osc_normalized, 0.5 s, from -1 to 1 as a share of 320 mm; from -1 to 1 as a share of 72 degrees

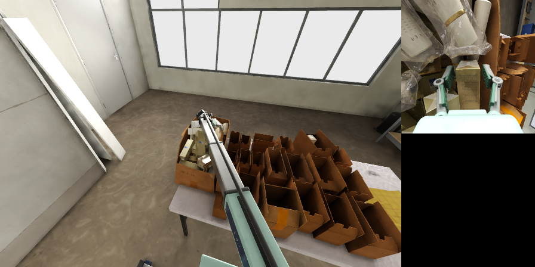R 1028 313 185, 27 -60 -75, 4 -77 63, 60. Base. Camera 37 193 974, 74 21 -64, 27 -96 0

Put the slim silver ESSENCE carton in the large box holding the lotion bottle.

[-0.106, 0.219, 0.200, 0.090, -0.002, -0.026, -0.26, 0.000, 0.000, 0.000]
